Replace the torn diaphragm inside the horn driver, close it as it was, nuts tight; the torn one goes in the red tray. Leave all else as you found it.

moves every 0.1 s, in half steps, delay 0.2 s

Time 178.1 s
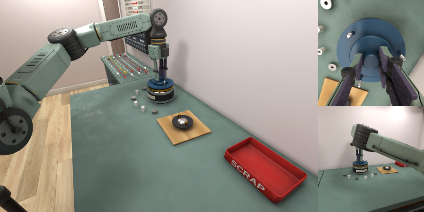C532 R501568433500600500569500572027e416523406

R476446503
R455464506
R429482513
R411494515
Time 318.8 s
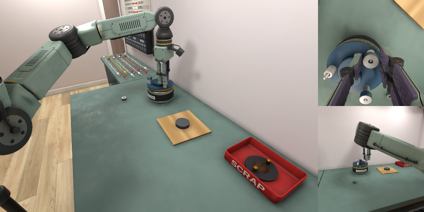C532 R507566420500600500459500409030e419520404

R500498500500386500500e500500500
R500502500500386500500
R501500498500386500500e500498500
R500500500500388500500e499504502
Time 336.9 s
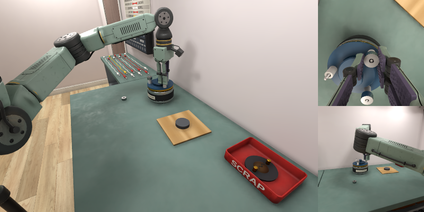C532 R507567421500600501439501421023e420527407

R499500497499616502500e496486495
R499500497499614502500
R499500497499612502500
R498500499500614500500e503504502
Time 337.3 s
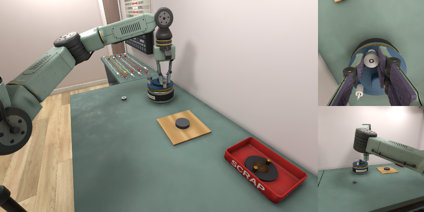C532 R507567420500600500400500492023e420527407

R498500499500614500500e497490498
R498500499500614500500
R498500499499588502500
R498498499499544502500
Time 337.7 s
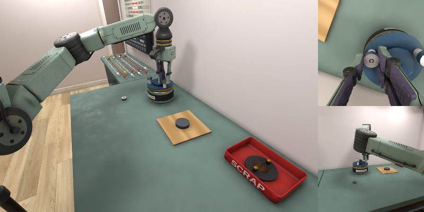C532 R507567420500600500428500569023e420527407

R500498500500512500500
hold
hold
R500500500500498500510
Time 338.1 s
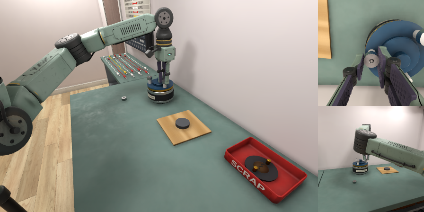C532 R507567420500600500451500587023e420528407

R500500500500498500507
hold
hold
R500500500500476500500
R500500500500434500500
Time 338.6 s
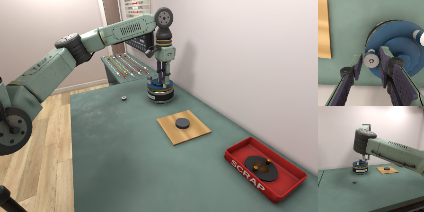C532 R507567420500600500451500587030e420528407

R500500500500404500500
R498500499500392500500
R498500499500392500500
R500500500500388500500
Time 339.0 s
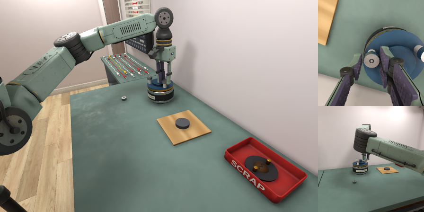C532 R507567420500600500420500560030e420526406

R500500500500388500500
R499500502500392500500
R499500502500392500500
R500500500500392500500
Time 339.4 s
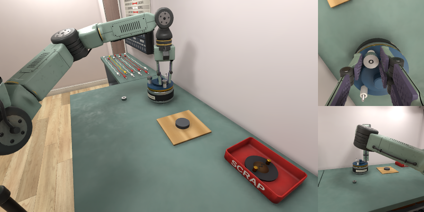C532 R507567420500600500401500484030e419523405

R501500498500390500500e497474491
R500500500501392498500
R500500500500390500500e498492496
R500500500500390500500e500504500
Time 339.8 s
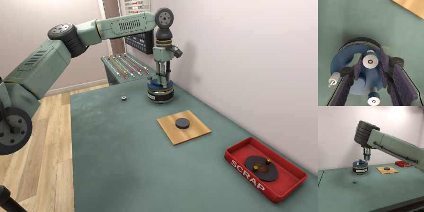C532 R507567420500600500442500418030e419519404

R502500501500392500500
R500498500500392500500e500500500
R498500499500390500500e499504502
R500502500500392500500
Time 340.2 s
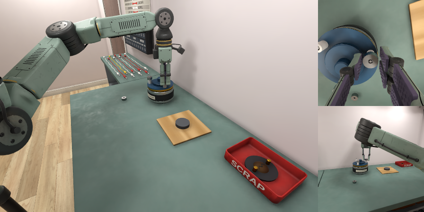C532 R507567420500600500519500402030e419517403

R500500500500390500500e497500501
R500498500500390500500e499504502
R500502500500414500500
R500500500500458500500
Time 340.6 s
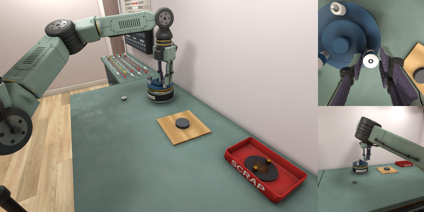C532 R507567420500600500583500445030e418517403

hold
hold
R500500500500500500482
hold
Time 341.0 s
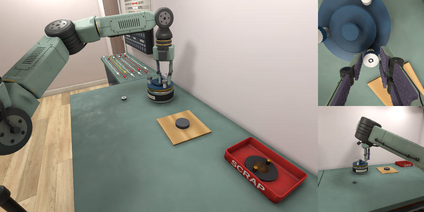C532 R506567420500600500598500481030e418516403

hold
hold
hold
R502500501
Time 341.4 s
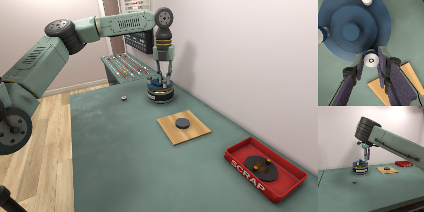C532 R506567420500600500598500481023e418516403

hold
hold
R502500501500544500500
R502500501500590500500
R503500499500608500500
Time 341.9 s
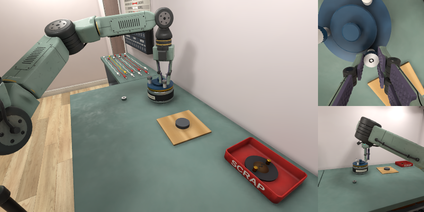C532 R506567420500600500598500481023e418516403

R503500499501604498500
R503500499501582498500
R503500499500554500500
R503500499500542500500
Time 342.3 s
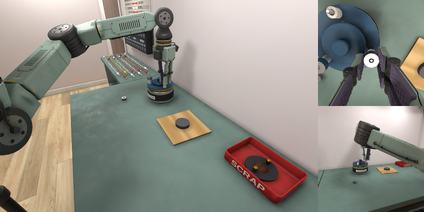C532 R506567420500600500564500423023e419520405

R503500499500538500500
R501500498498538499500
R501500498498542499500
R501500498500568500500
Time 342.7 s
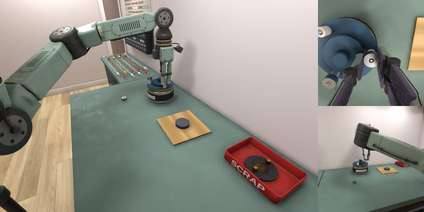C532 R506567420499600500534501406022e419522405

R502500497500594500500
R502500497500606500500
R502500497498610499500
R502500497498614499500
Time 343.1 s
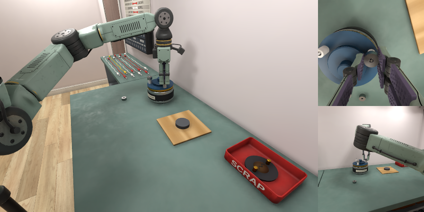C532 R506567421500600500487500401022e419524406

R501500498500606500500
R499500497500582500500
R499500497500554500500
R499500497499540502500
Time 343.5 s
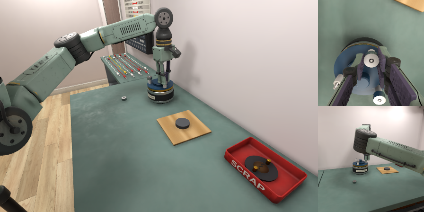C532 R507567421500600500421500439022e420527407

R499500497499538502500e498498499
R499500497500538500500e495484497
R499500497500538500500
R499500497500538500500
